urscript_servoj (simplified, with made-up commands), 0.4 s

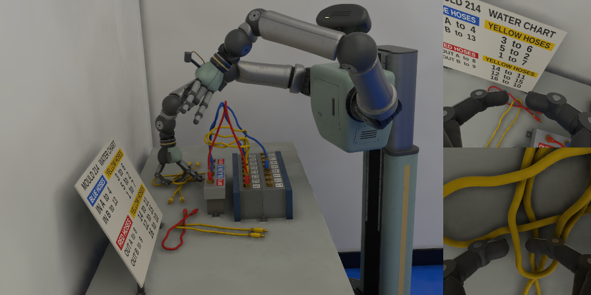R joints 105 20 -128 63 -63 32 -34, 661 -211 9, -3 10 -99, -98 18 5, 17, tips 0 -18 129, 23 102 130, 0 16 130, -23 101 131. L joints 140 42 -110 95 -68 6 -124, 678 225 401, 70 -10 -70, -4 -99 11, 17, tips 0 18 129, 23 -102 129, 0 -16 131, -23 -101 131. Torso joints 621. Base. Camera 913 1660 726, -22 -93 -30, -97 25 -5
right: servoj([1.8267, 0.3565, -2.2354, 1.1060, -1.0915, 0.5590, -0.5943])
right: rq_move(222)
right: set_thumb([0.000, -0.018, 0.129])
right: set_index([0.023, 0.102, 0.130])
right: set_middle([0.000, 0.016, 0.130])
right: set_ring([-0.023, 0.101, 0.131])
left: servoj([2.4400, 0.7285, -1.9197, 1.6584, -1.1904, 0.0965, -2.1637])
left: rq_move(221)
left: set_thumb([0.000, 0.018, 0.129])
left: set_index([0.023, -0.102, 0.129])
left: set_middle([0.000, -0.016, 0.131])
left: set_ring([-0.023, -0.101, 0.131])
set_torso([0.621])
set_base([0.000, 0.000, 0.0000])

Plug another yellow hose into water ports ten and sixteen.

right: servoj([1.8243, 0.3552, -2.2348, 1.1046, -1.0902, 0.5576, -0.5929])
right: rq_move(238)
right: set_thumb([0.000, -0.013, 0.129])
right: set_index([0.023, 0.103, 0.128])
right: set_middle([0.000, 0.012, 0.130])
right: set_ring([-0.023, 0.103, 0.128])
left: servoj([2.4398, 0.7278, -1.9202, 1.6575, -1.1904, 0.0963, -2.1647])
left: rq_move(220)
left: set_index([0.023, -0.103, 0.129])
left: set_ring([-0.023, -0.103, 0.129])
set_base([0.000, 0.000, 0.0002])
